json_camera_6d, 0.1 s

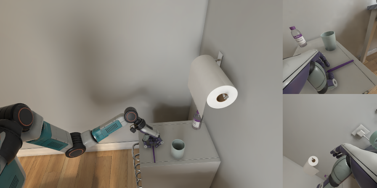R 115 280 384, 2 -68 73, 100 1 -2, 93, tips 15 -10 122, 21 103 119, 4 105 123, -13 105 119, -28 102 98. L 63 290 969, 6 96 26, -100 6 -1, 5, tips 17 -30 104, 18 -65 105, 6 -36 87, -9 -32 78, -18 -33 70. Camera 1461, -5 -77 -63
{"right": {"position": [0.115, 0.280, 0.384], "rotation": [-0.007, -0.730, -0.683, 1.000, 0.006, -0.017], "gripper": 0.093, "thumb": [0.015, -0.010, 0.122], "index": [0.021, 0.103, 0.119], "middle": [0.004, 0.105, 0.123], "ring": [-0.013, 0.105, 0.119], "little": [-0.028, 0.102, 0.098]}, "left": {"position": [0.063, 0.290, 0.969], "rotation": [0.022, 0.262, -0.965, -0.998, 0.062, -0.006], "gripper": 0.005, "thumb": [0.017, -0.030, 0.104], "index": [0.018, -0.065, 0.105], "middle": [0.006, -0.036, 0.087], "ring": [-0.009, -0.032, 0.078], "little": [-0.018, -0.033, 0.070]}}

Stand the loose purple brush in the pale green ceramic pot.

{"right": {"position": [0.115, 0.280, 0.384], "rotation": [-0.007, -0.730, -0.684, 1.000, 0.006, -0.017], "gripper": 0.093, "thumb": [0.015, -0.010, 0.122], "index": [0.021, 0.103, 0.119], "middle": [0.004, 0.105, 0.123], "ring": [-0.013, 0.105, 0.119], "little": [-0.028, 0.102, 0.098]}, "left": {"position": [0.063, 0.290, 0.969], "rotation": [0.022, 0.262, -0.965, -0.998, 0.062, -0.006], "gripper": 0.005, "thumb": [0.017, -0.030, 0.104], "index": [0.017, -0.065, 0.105], "middle": [0.006, -0.036, 0.087], "ring": [-0.009, -0.031, 0.077], "little": [-0.018, -0.033, 0.071]}}
